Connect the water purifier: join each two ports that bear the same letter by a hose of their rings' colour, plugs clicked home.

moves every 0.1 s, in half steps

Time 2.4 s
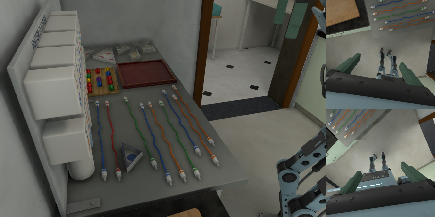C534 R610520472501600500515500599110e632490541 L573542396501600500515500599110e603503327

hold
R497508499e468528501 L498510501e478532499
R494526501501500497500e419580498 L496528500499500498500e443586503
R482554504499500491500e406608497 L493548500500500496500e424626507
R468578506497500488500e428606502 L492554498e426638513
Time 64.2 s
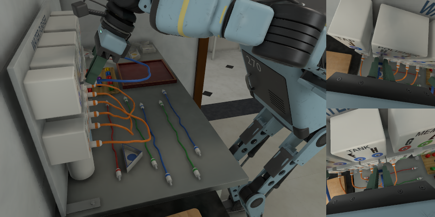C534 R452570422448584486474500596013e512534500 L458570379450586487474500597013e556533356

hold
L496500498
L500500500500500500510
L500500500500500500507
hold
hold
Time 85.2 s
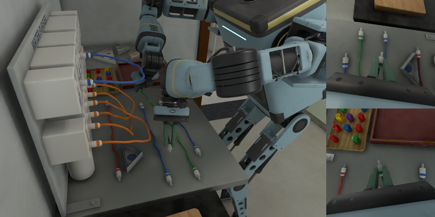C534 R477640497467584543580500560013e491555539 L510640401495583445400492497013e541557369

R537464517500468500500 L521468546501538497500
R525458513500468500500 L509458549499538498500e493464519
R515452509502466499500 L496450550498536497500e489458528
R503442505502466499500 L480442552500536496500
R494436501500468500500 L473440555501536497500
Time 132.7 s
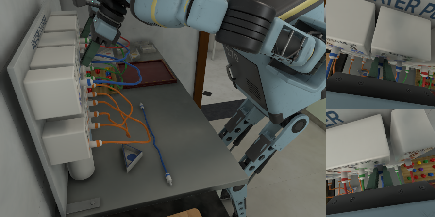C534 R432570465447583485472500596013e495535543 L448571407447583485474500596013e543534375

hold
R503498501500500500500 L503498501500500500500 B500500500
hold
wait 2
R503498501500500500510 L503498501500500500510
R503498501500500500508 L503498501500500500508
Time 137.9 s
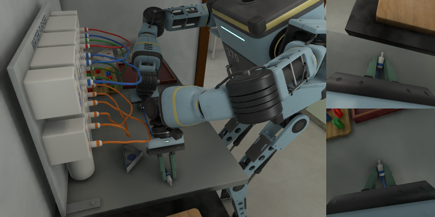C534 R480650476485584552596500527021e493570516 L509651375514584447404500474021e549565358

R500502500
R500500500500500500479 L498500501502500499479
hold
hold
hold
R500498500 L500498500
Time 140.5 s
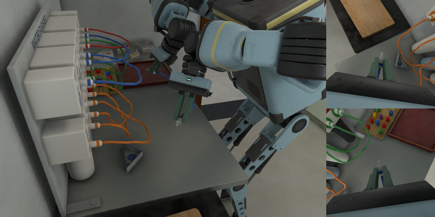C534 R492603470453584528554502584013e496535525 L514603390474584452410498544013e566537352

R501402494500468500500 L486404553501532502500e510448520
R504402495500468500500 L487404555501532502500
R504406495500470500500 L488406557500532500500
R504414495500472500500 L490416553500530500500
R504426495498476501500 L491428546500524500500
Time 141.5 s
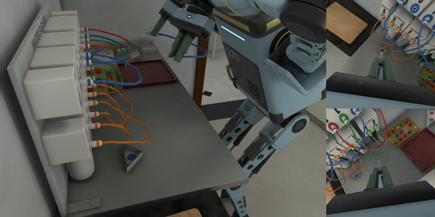C534 R494568468446584507517503599013e503520538 L509568411457584467435497576013e568521360

hold
hold
hold
B500503502
B499509505
B497516508
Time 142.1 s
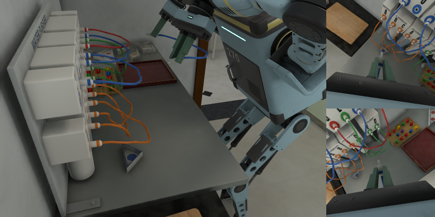C534 R494568465446584506516503599013e503520536 L511569408457584466434497575013e569521358

B496522511
B495527514
B494531516
B494533518
B494534518
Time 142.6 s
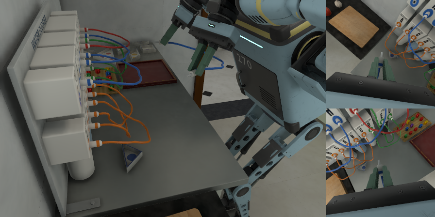C534 R503568444445584503510503599013e507520517 L523569388459584464430496571013e583521343

B494534518
B494533517
R501500502 B495530516
B496526514
B496520511
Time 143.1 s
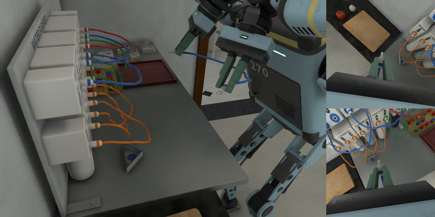C534 R514568423445584500504503600013e513520495 L536569368461584462426496567013e600521326

B497514508
B498508505
hold
hold
hold
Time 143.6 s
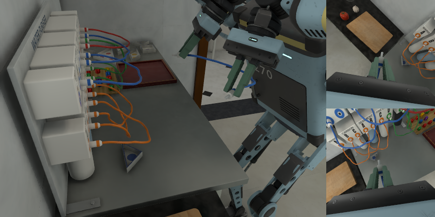C534 R515568420445584499503503600013e515520490 L539569365462584461425497566013e604521322

hold
hold
R482498490500496500500 L473498498500508500500
R459498479500492500500 L442498501500516500500
R436498469499488498500 L414498502500522500500
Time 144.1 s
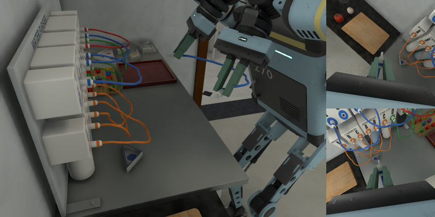C534 R510568416446584497499503600013e514521490 L531568365459584464430497572013e601522323

R426498464499486498500 L398496499500526500500
R422496461498486501500 L392496501501530502500e460514515
R421496460498484501500 L392496504501530502500
R421494460498484501500 L393494503501530502500
R420496458498484501500 L392494504501532502500
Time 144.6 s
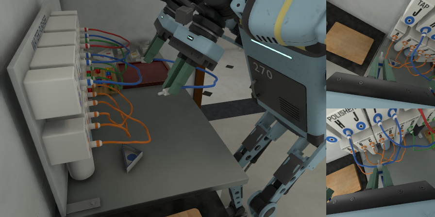C534 R488567406447584489485504599013e511527488 L502568365451584477452496588013e589527327

R419496456498484501500 L390496505499532503500
R419496456498484501500 L393496505499532503500
R423502463498486501500 L402500502501524502500
R429508469499490503500 L412506495501516502500
R439512477 L429512492498510501500
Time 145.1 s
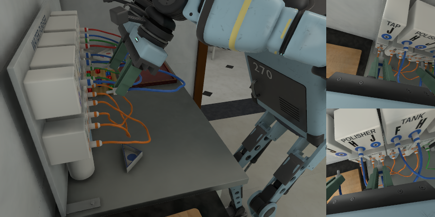C534 R468568395448584482474504596013e510533481 L476569364447584489472496596013e575534336

R452512483 L447514490
R468510489 L466510491
R479508492 L478506495
R488504496 L486502497
R493502497 L493502500
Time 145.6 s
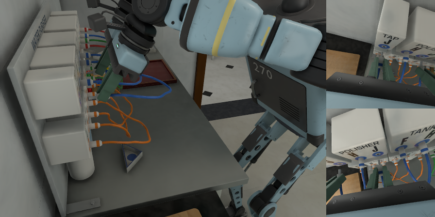C534 R460570393448584482474504596013e510536476 L468571362447584488473496596013e569537342

hold
hold
hold
R496500500 L492500498
R490500499501498497500 L483500499502500499500
R487502498 L487502501
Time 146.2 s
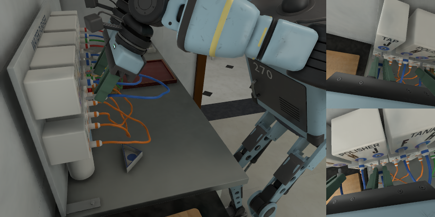C534 R459570393449584482473504596013e510537475 L466571362447584489473496596013e568538344

R485502498 L494500501
R483500496 L492498495
R483498496 L485498495
R481500495 L481500495
R478502495 L479502497
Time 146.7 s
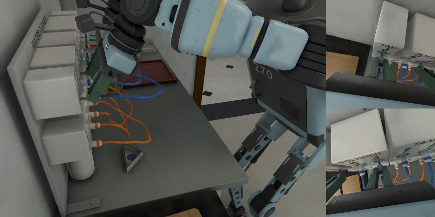C534 R455570392449584482473504596013e511538472 L463571362447584489473496596013e565538347

R474506495 L479504492
R466510495 L472508489499500503500
R465512496 L468510487
R457516496499500506500 L466514483499500506500
R450518496 L458516481
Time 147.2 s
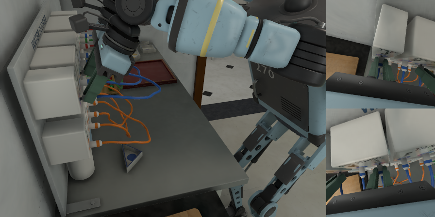C534 R454570392451585482472504596013e512539469 L461571361448585489474496596013e563540351

R443522495 L453518477
R446522496 L453520477
L459520479
R463518497 L472514485
R478512499498502504500 L485510491498498504500
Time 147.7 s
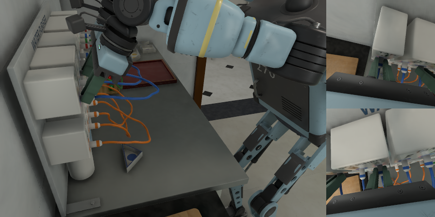C534 R453570391450584482472504596013e512540468 L460571361447584490474495596013e562541353

R490506499498502501500 L496506498
R500504500 L504502502499498503500
R501502502 L507500503
L505500504500500500500
hold
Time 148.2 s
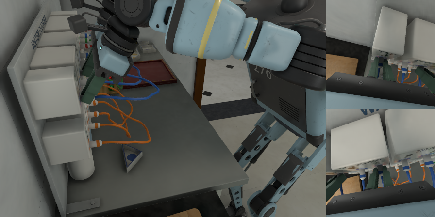C534 R453570391449584482473504596013e511538471 L460571361446584489474496596013e564539348

hold
L503498501500500500500 B500500500
hold
hold
hold
L500500500
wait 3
R501502502502500499510 L501500502500500500510
R501502502502500499508 L500500500500500500508
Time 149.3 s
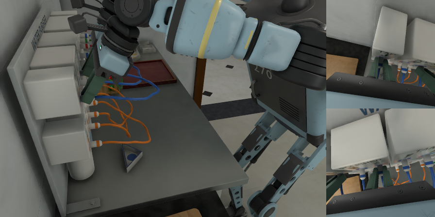C534 R453570391449584482472504596013e511538471 L460571361446584489474496596013e564539349

hold
hold
L501500502
hold
R504494500500500500525 L504494500500500500525
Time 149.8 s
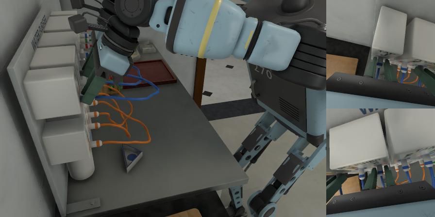C534 R453570392449584482473504596021e511539471 L460571361446584489474496596021e564539349

R517478504 L518478503
R530458514 L536460506
R544448534 L559450496499500498500
R553450552501500502540 L573450485499500498540
R554458565501500502540 L580460474499500498540
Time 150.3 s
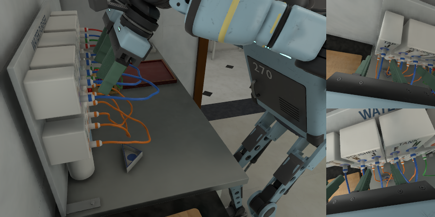C534 R462560398449584482472504596060e510532480 L472561360446584489474496596060e572533340

R554466568503500501540 L582470468499500498540
R546476559503500501535 L571476470499500498535
R536482546 L555480478
R522488531502502499500 L535488485499500498500
R512494519 L518494491
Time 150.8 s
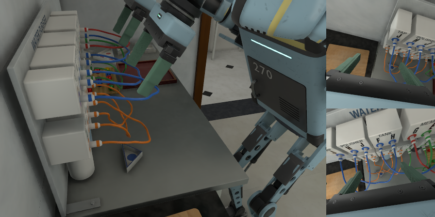C534 R473553412448584483473502596109e510527496 L489554354447584488474498596110e585530328

R506498506 L507500496
hold
R500500500 L500500500
hold
L500500500
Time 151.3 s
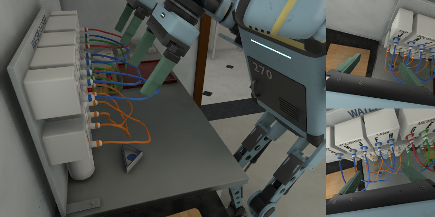C534 R473553413448584484473502596109e510527496 L490554353447584488474498596110e586530328

R500500500
hold
hold
hold
hold
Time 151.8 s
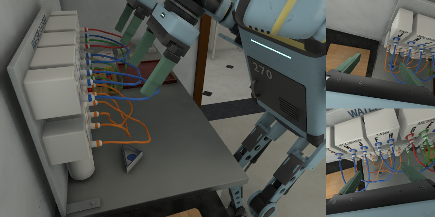C534 R473553413448584484473502596109e510527496 L490554353447584488474498596110e586530328

done
